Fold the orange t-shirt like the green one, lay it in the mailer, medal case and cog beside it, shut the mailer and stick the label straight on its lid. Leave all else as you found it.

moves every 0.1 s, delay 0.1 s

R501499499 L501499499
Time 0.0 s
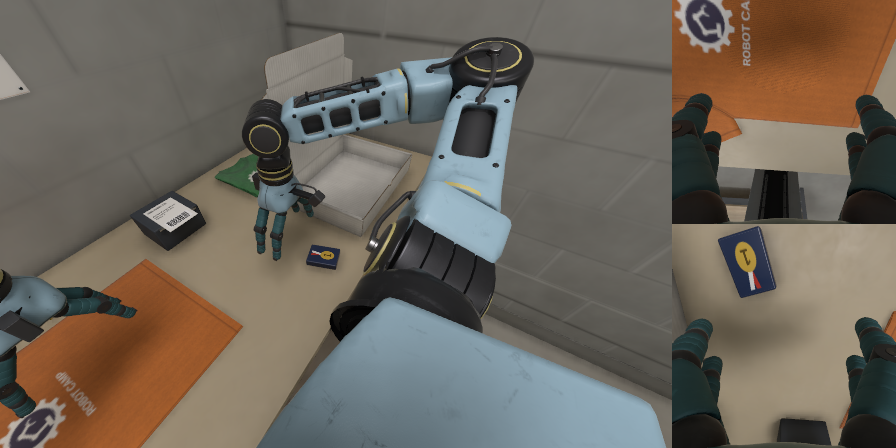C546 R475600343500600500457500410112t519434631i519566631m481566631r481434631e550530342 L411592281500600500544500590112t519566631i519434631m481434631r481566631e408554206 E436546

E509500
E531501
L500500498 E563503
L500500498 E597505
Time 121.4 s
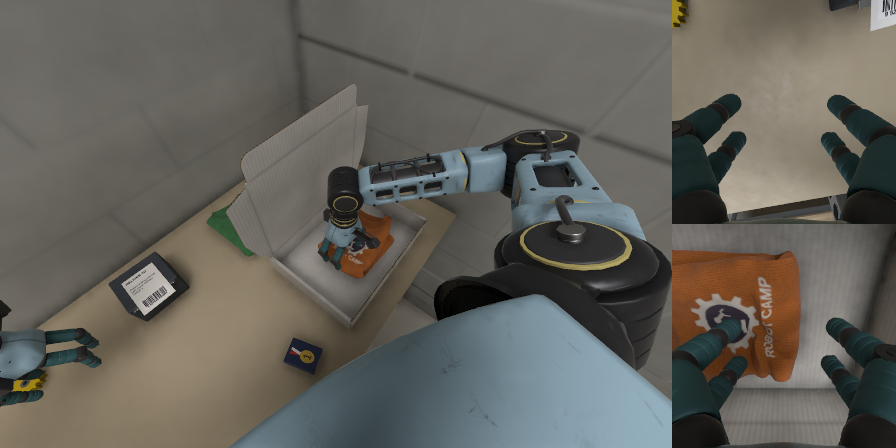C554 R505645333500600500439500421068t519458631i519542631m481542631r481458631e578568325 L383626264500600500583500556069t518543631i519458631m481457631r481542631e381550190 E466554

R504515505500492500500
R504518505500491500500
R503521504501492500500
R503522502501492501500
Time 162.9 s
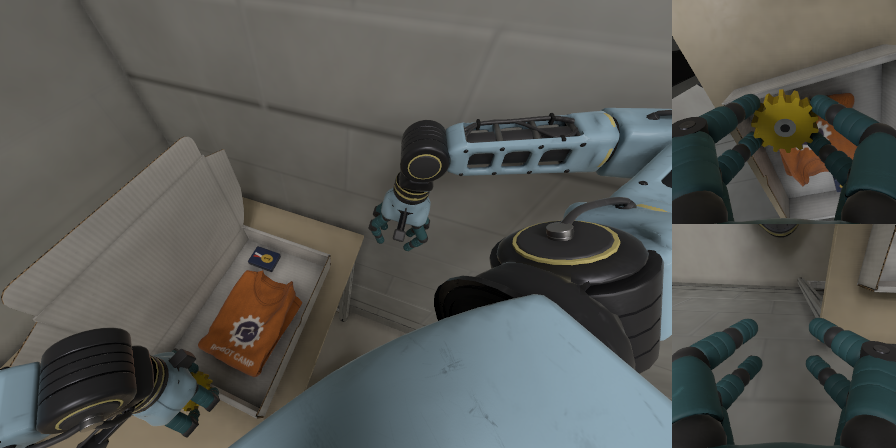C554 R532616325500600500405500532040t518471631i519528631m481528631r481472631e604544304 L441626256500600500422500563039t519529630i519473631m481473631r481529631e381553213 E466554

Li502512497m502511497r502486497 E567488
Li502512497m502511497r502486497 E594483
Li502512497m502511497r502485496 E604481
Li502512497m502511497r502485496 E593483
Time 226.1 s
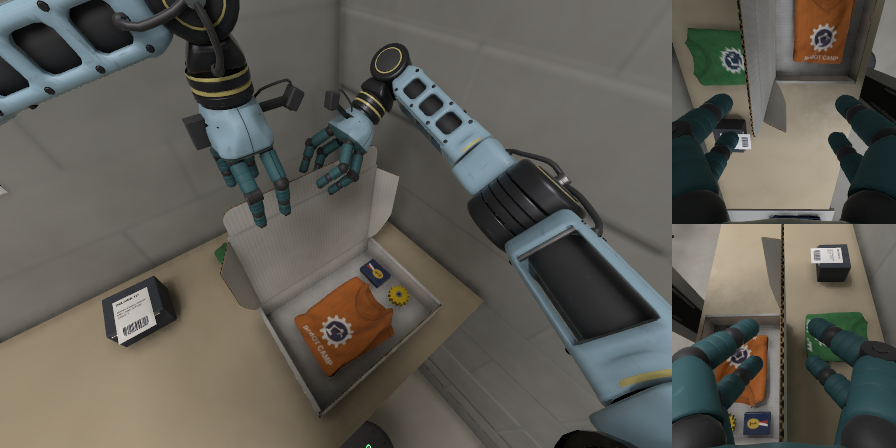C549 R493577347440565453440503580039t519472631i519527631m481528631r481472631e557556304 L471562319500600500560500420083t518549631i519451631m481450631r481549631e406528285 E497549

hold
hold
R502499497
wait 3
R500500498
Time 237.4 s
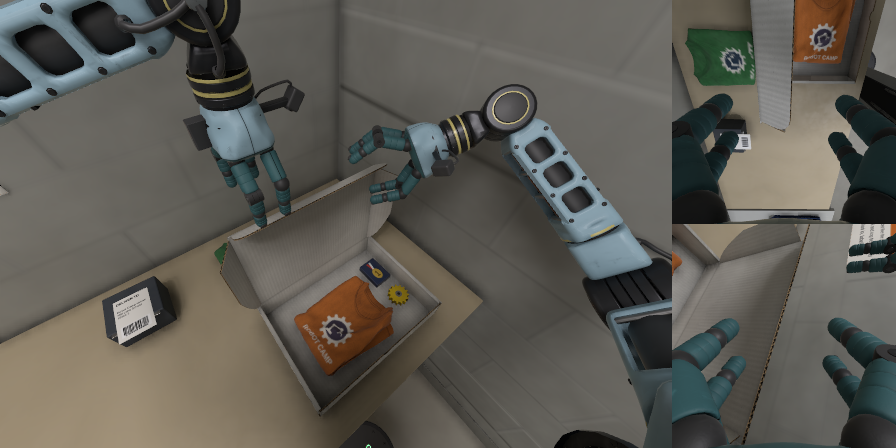C549 R515570342414551497449415516072t519455631i519544631m481544631r481456631e598577286 L471563320500600500560500420083t518549631i519451631m481450631r481549631e406528285 E497549

R509480507509494484500t500497500i500504500m500504500r500496500 L499500499500501500500t500501500i500499500m500499500r500501500
R509484507508494483500t500498500 L494500500500507500500
R508488507508494483500t500497500i500503500m500503500r500497500 L488500501500514500500t500502500i500498500r500502500
R507493508508494484500t500498500 L484500501500520500500m500499500
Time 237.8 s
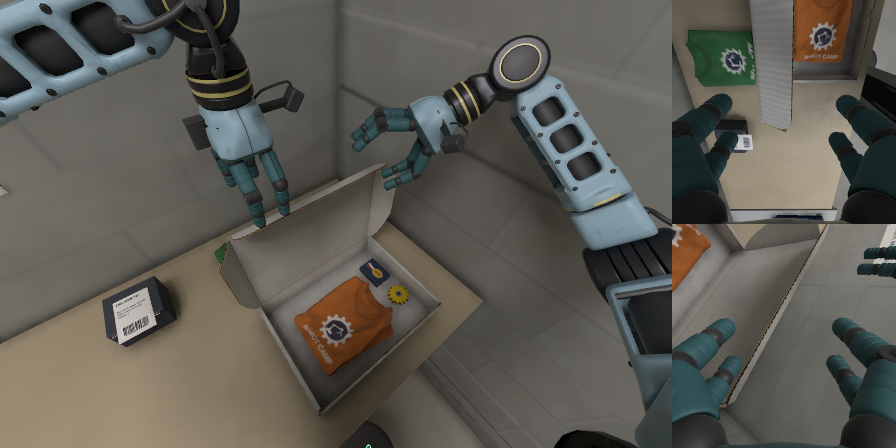C549 R518565345424565496435424505079t519452631i519548631m481548631r481452631e595569291 L470563320500600500556500417084t518550631i519450631m481450631r481550631e405528285 E497549

R506496509509494484500t500498500i500502500m500502500r500498500 L482501502500523500500i500498500m500498500r500502500e490503494
R504498511509494484500i500502500 L481502502500524501500e490503494
R503498514509494484500t500498500i500503500m500502500r500498500 L482502502500525501500t500502500i500498500m500498500r500502500e491502494
R501499517508494484500i500502500m500502500 L483502502500525501500
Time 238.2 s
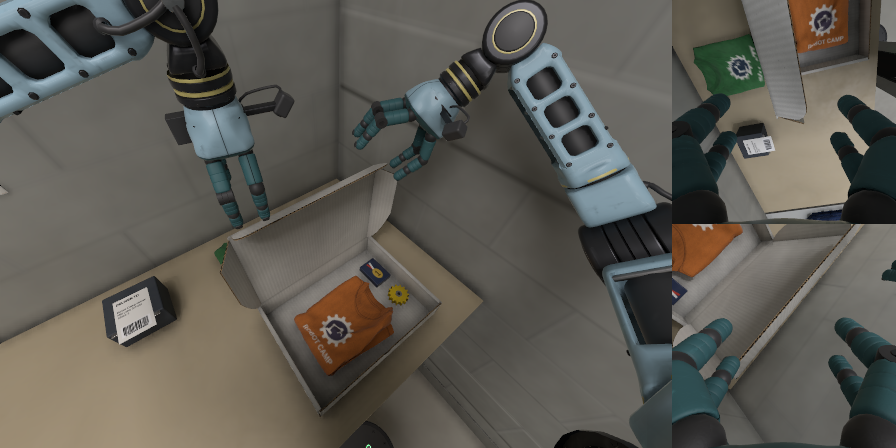C549 R520565349436577498423436494083t519450631i519550631m481549631r481451631e592562295 L465563321500600500533500406087t518552632i519448631m481448631r481552631e402529283 E497549

R499499519508494484500t500498500i500502500m500503500r500497500 L484503502500524500500i500498500m500498500r500502500
R498500520509494484500 L485504501500524500500
R497501521509494484500t500498500i500502500m500502500r500497500 L485504501500524500500t500501500i500498500r500502500
R496502522509495484500i500502500 L486505501500524500500
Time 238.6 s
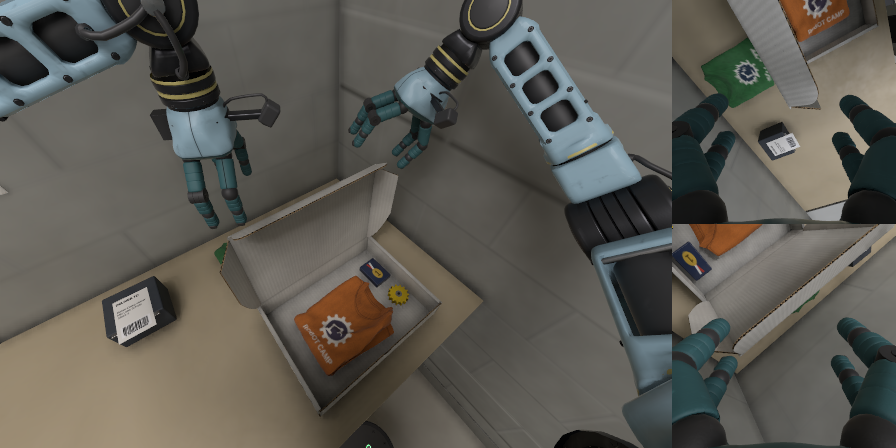C549 R520565355450587501414451483087t519448631i519551631m481552631r481448631e585556299 L460564322500600500508500400090t518553632i519447631m481447631r481553631e399531281 E497549

R495502522509495485500t500498500i500503500m500502500r500498500 L487505501500524500500t500502500m500498500
R494502522509495485500 L489506501500524500500
R494502521509494485500t500498500i500502500m500503500r500498500 L490506501500524501500i500499500r500502500
R493503520509494484500 L491507500500524501500
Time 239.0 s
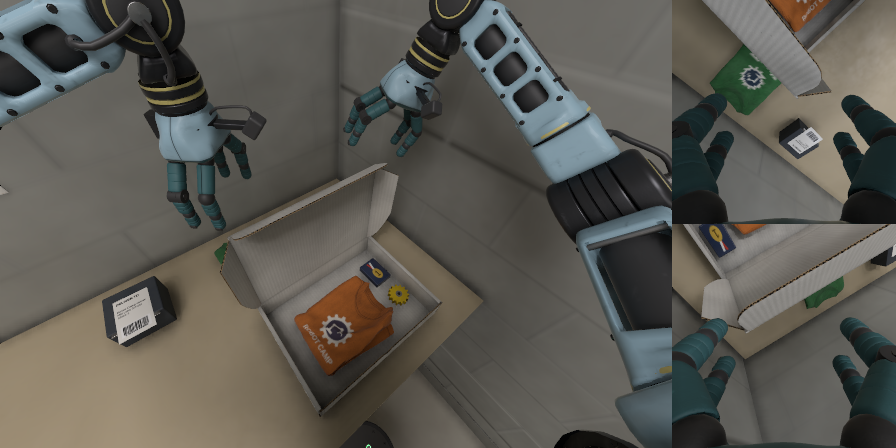C549 R519566362464593506409467474091t519446631i519554631m481554631r481446631e577550302 L456566323500600500482500402093t518555632i519446631m481445632r481555632e397534280 E497549

R494504518509494484500t500498500i500502500m500503500r500498500 L492507500500525501500t500501500i500498500m500499500
R494504516509494484500 L494508500500525500500
R495504513509494484500t500498500i500503500r500498500 L495508500500524500500t500502500i500498500m500498500r500501500
R495505510509494485500i500502500 L497508500500524500500
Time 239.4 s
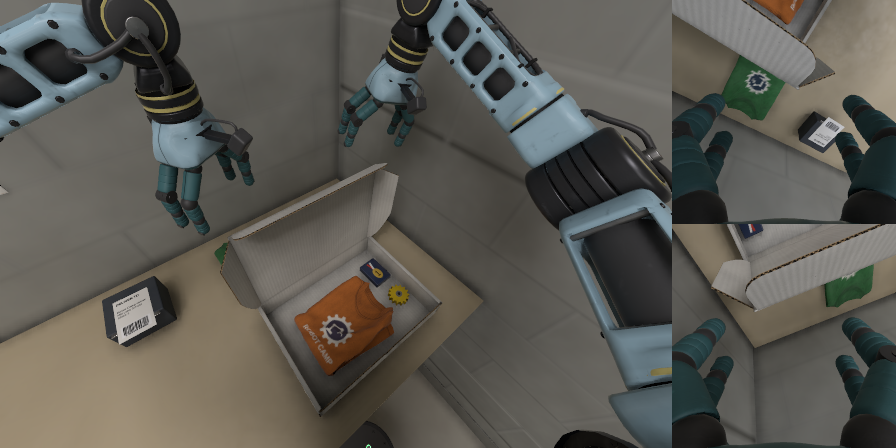C549 R518567368480597512407485466095t519444631i519556631m481556631r481444631e569545304 L454568323500600500457500410096t518556632i519444631m481444632r481556632e395536279 E497549

R496506507509495485500 L498509499500523500500
R498508504505496488500 L499511499500517500500e498503499
R499511502500498492500 L500513499
R500516501496499495500 L500516499499504499500
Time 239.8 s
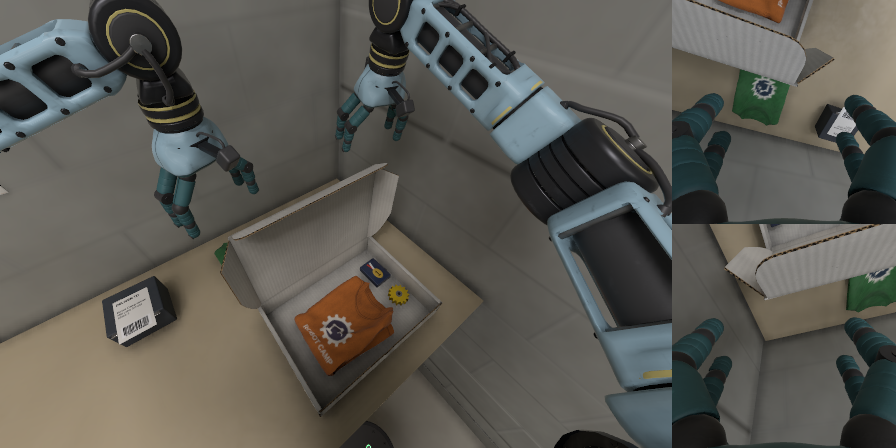C549 R517570371493598517408500461097t519443631i519557631m481556631r481443631e565544304 L454572323500600500440500420098t518557632i519443631m481443631r481557631e394537279 E497549

R500521500493500496500 L500520499
R500526500493500497500 L500524499
R500530500493500497500 L500528499
R500534499493500497500 L501531498499500499500
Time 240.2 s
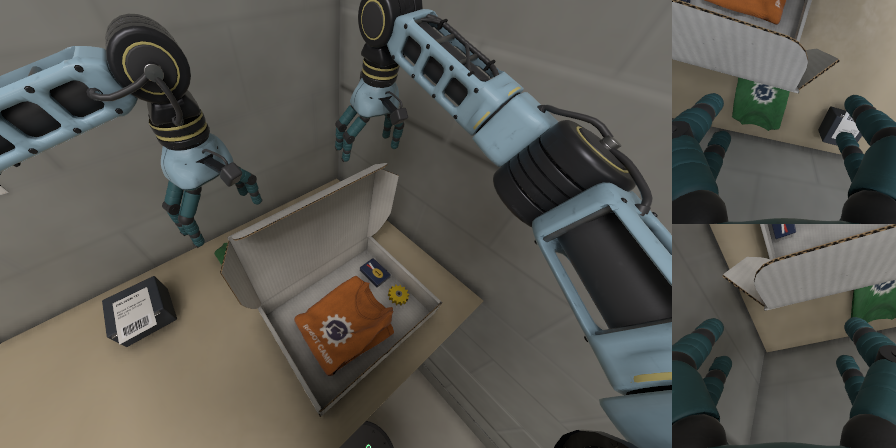C549 R517577371496599510408500461097t519443631i519557631m481556631r481443631e560545304 L453579323501600499439500421098t518557632i519443631m481443631r481557631e393540279 E497549

R500537499493500497500 L501533498
R501539499493500496500 L501534499
R501538499493500497500 L500534499500500499500
R501528499 L500525499500500499500
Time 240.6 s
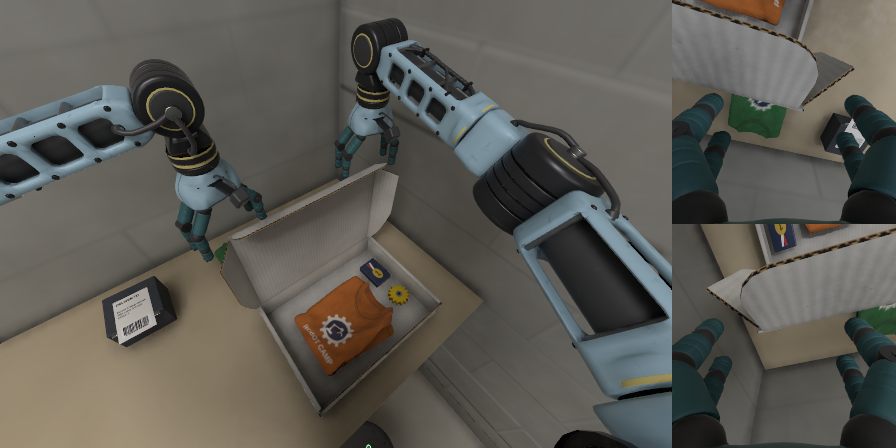C549 R517589371500600502408501461097t519443631i519557631m481556631r481443631e555549305 L453589323502600498439499421098t518557632i519443631m481443631r481557631e392545278 E497549

R500516498497500499500
hold
hold
hold
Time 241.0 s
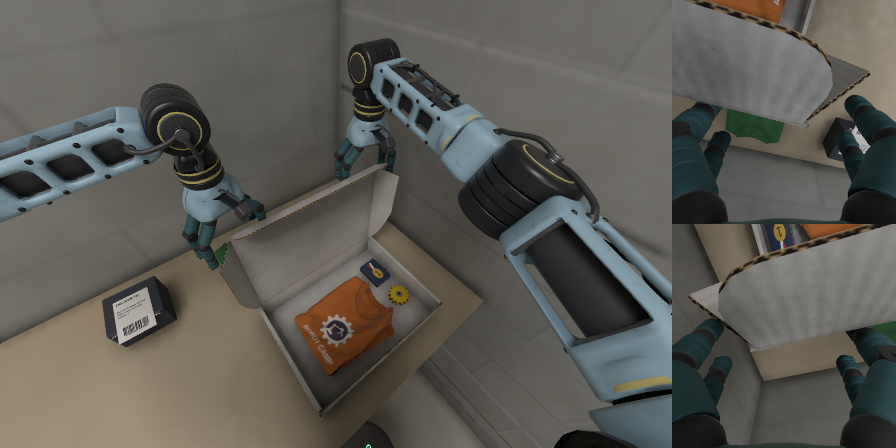C549 R517593371501600499408500461097t519443631i519557631m481556631r481443631e552550304 L453593323502600498439500421098t518557632i519443631m481443631r481557631e392546278 E497549

hold
R503500496499501499500i500499500 L504500499499500499500r500501500
R504500494499502499500t500505501i500492501m500493501r500507501 L506500498t500496500i500507501m500507501r500493501
R505500492499503499500t500504500i500496500m500497500r500504500 L508500497499499499500i500504500m500504500r500496500
R505500491499504500500t500506501i500490502m500490502r500510502 L508499495500498499500
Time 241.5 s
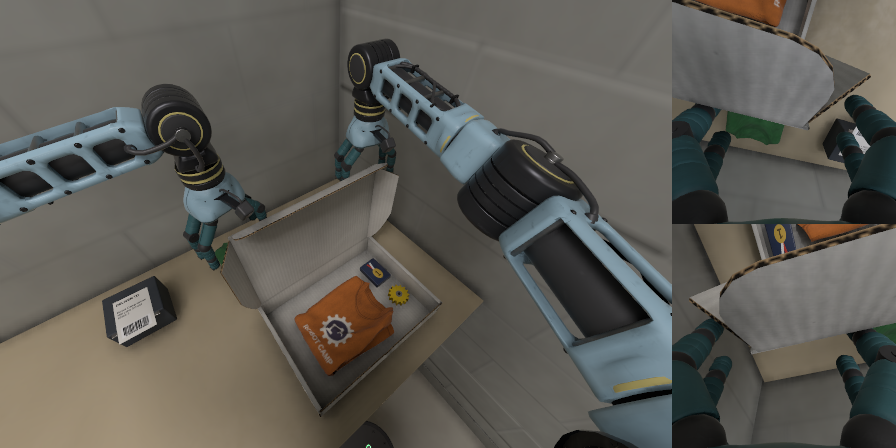C549 R517593371502600498408501462092t519445632i519554632m481554632r481446632e553550304 L454593323503600497439500421094t518555632i519445632m481445632r481555632e392546278 E497549

R505499492499505500500t500502499i500499499m500499499r500502499e509501501 L507499494500495500500
R504499492500507500500t500505501i500492501m500492501r500508501e510500501 L506499494500493500500t500494501i500509501m500509501r500491501
R503499492500509500500t500513501i500481500m500482500r500518500 L505500494500490500500t500497499i500503499m500503499r500497499
R503500491500511501500t500517500i500476499m500476499r500523499 L506500495500489500500t500494501i500509501m500509501r500491501
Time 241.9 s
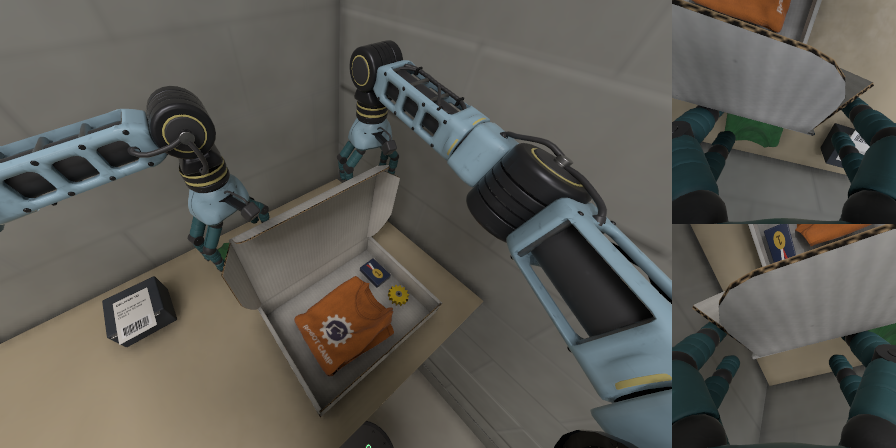C549 R518594369502600498406501467082t519449632i519548632m481548632r481452632e557551305 L456594322503600497443500418085t518552632i519450632m481450632r481550632e392546278 E497549

R503500491500511501500t500521499i500471496m500471496r500529496 L507500495501489499500t500485500i500522499m500522499r500478499
R503501490500511502500t500497498i500510498m500510498r500490498 L508500494501489499500t500481500i500527498m500527498r500473498
R504501489500510502500t500490498 L509500494501490499500t500481498i500526496m500525496r500475496
R504501488500509502500t500497499i500511500m500510500r500490500 L510501493501491499500t501505499i500487499m500487499r500513499
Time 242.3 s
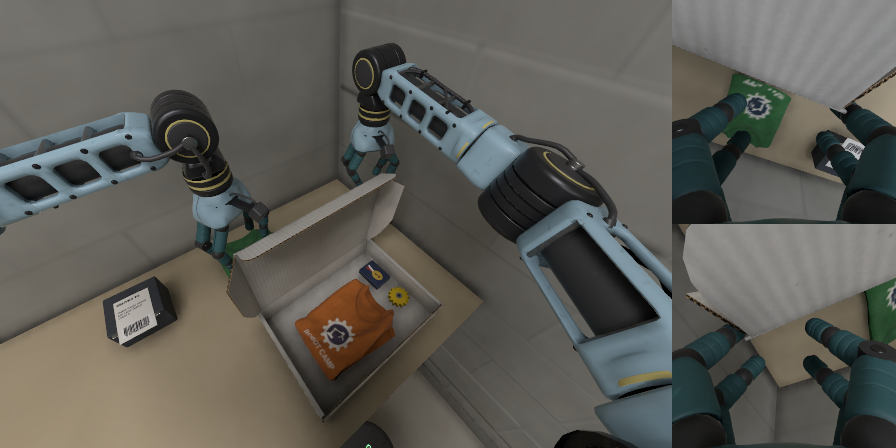C549 R519594367501600498402500478053t519461631i519530631m481531631r481469631e562553305 L458594320504600498453501412050t518537632i519471631m481471631r481529631e393546279 E497549

R506501487499507502500t500493500i500510500m500510500r500490500 L511501492502493499500t501513499
R507502486499505503500m500505500r500495500 L511502491502495498500t501515500
R508502484499503504500t500493500 L512502488503497497500t500509500
R510503483500502505500i500504500r500496500 L512503486503499496500t500505500r500505500
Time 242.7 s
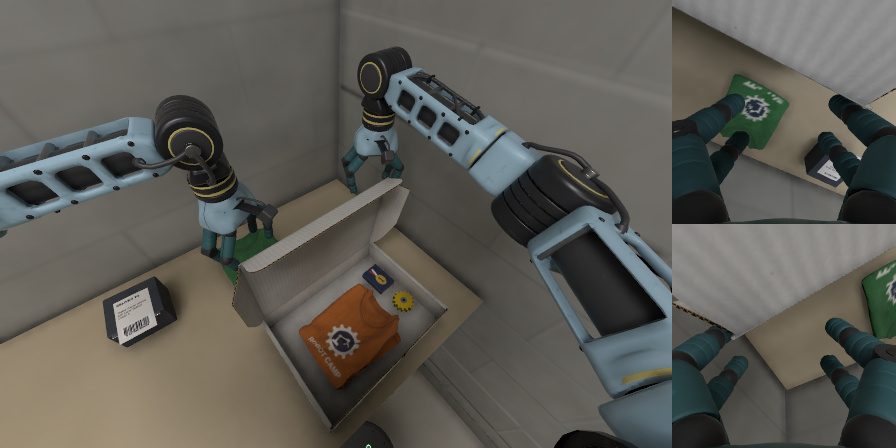C549 R520594363498600498401498485075t518452631i519544631m481544631r481456631e567556304 L461594318506600501459503409074t519547631i519456631m481456631r481543631e392547279 E497549

R512503481500500505500 L514504483504500496500i500498500
R514505479500499506500t500498500i500502500m500502500r500498500 L515505481504501496500t500502499i500498500m500498500r500502500
R515506478499498506500t500499500 L517507480505502496500
R516508476499497506500t500498500i500503500m500503500r500497500 L518508479505503495500t500502500i500497500m500497500r500503500
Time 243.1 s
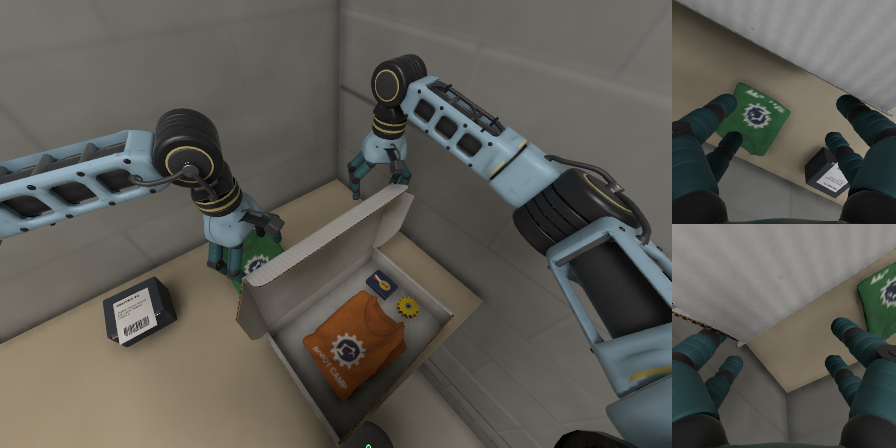C549 R523596358493600498401492486081t518450631i519546631m481546631r481453631e577560302 L465596314510599505460508409081t519551631i519454631m481454631r481547631e391548278 E497549

R516509475499496507500t500499500e533512487 L519509478504504494500
R517510474499496507500t500498500i500504500m500504500r500496500 L519511478504505494500t500503500i500496500m500496500r500504500e498505498
R516512474499495507500 L520512478504506494500t500502500e499504499
R516513474499494506500t501496500i500504500m500504500r500496500 L520514478504507494500t500503500i500496500m500496500r500504500
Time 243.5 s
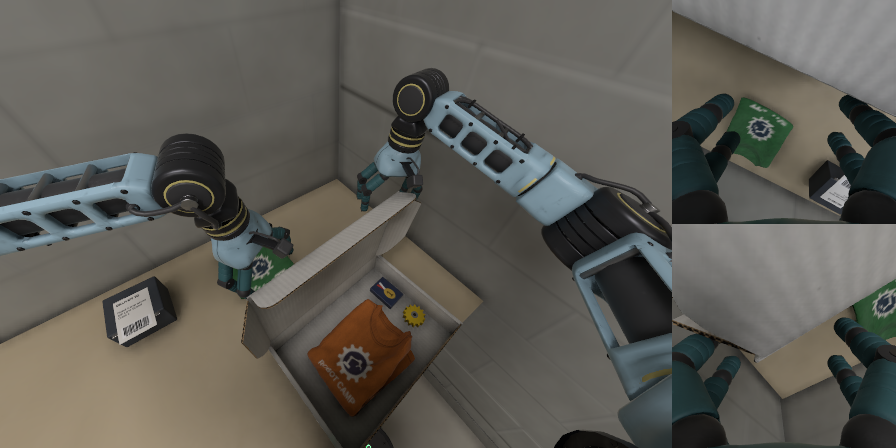C549 R528598351486599498403486482085t518448631i519549631m481549631r481450631e588564297 L471599308516598509457515411086t519553631i519451631m481451631r481550631e390549277 E497549

R515515474499494505500 L520515479503507494500m500497500
R514515474499494505500t501495500i500505500m500505500r500495500 L519516480502508494500t500504500i500495500m500495500r500505500
R513516476498494504500t500496500 L519517481501508494500
R511516477498493504500t500495500i500504500m500505500r500496500 L518517483501507494500t500504500i500495500m500496500r500504500
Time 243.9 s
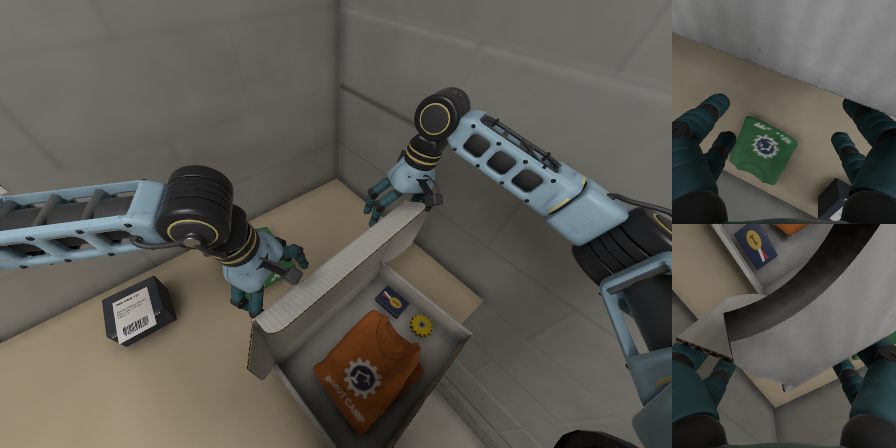C549 R532602343480598497405480476094t519443631i519553632m481553632r481446632e596567291 L477603302522597511451521415094t519556631i519447631m481447631r481554631e391551277 E497549

R509515480498494503500 L516516485501507495500i500497500m500497500
R508514482499495503500i500503499r500497499 L514514487501506496500t500503501i500497500m500497500r500503500
R506512486499496502500t500501500 L511511490500505496500t500500501
R505509489t500503501i500503500 L508509492
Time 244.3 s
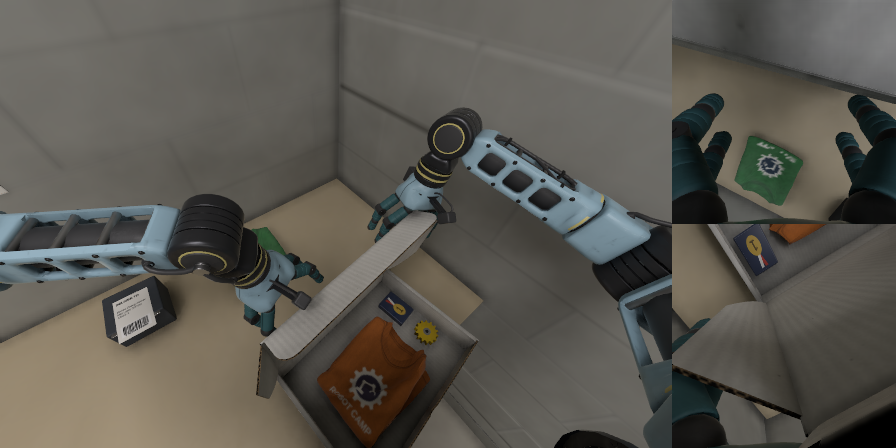C549 R535607337477597494407476470102t519439631i519557631m481557632r481443631e601570287 L482608298528596510446524419101t518560631i519443631m481443631r481557631e392554278 E497549

R502506493500498501500i500502500r500499500 L505506494500502498500t500498500
R500505496500499500500t499503500
Rt499503500
Lt501499500
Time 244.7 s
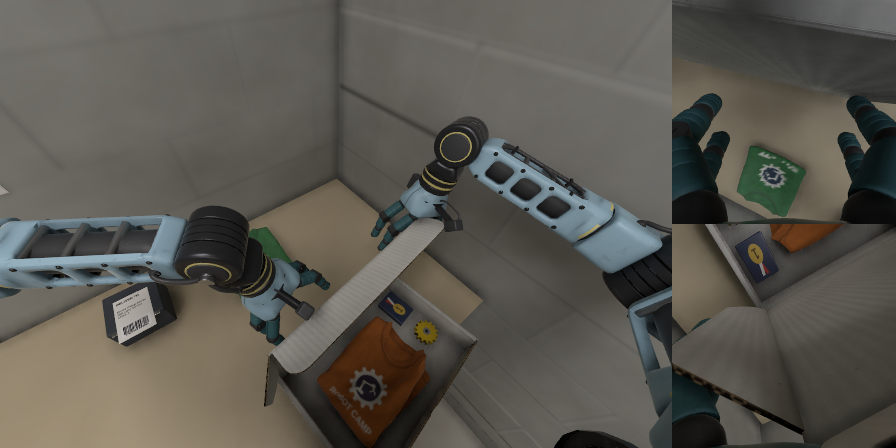C549 R536608336476597493409475468101t518441631i519559631m481557632r481442631e602570287 L483610297530595509444525421100t518558631i519442631m481442631r481558631e392555279 E497549

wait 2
Rt501501501 Lt502499500
R500503501i500499500 L499499501
R502501505 L496497504
R504499509 L494495507
